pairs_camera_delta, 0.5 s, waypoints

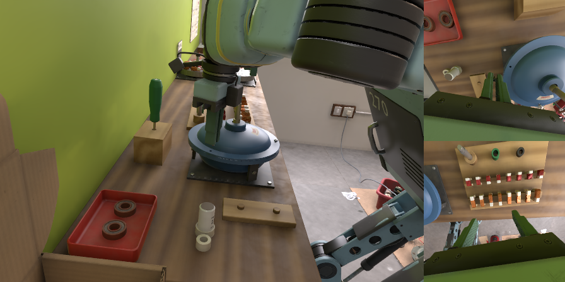R 122 -229 1015, -9 91 41, -11 -42 90, 75. L 1 -9 647, -10 90 43, 44 -35 83, 8. Base. Camera 387, 9 -90 -42

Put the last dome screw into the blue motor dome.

R: rotation rx=+0.0 ry=+0.1 rz=+0.0 | L: position x=+3 y=-11 z=+25 rotation rx=+5.9 ry=-53.5 rz=-25.7 grip=-8
